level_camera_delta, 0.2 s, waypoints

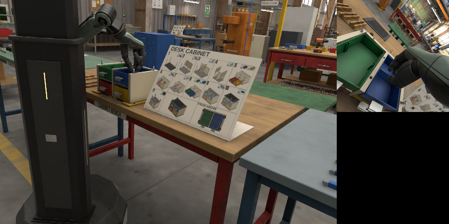R -147 224 1191, 16 99 -4, 65 -8 75, 14, tips 20 40 148, 31 73 150, 8 73 150, -13 49 80. Base. Camera 1233, 2 34 94, 100 -6 0

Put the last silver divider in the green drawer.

R533477515501500502501t500500500i500500500m500500500r500500500 B500500500
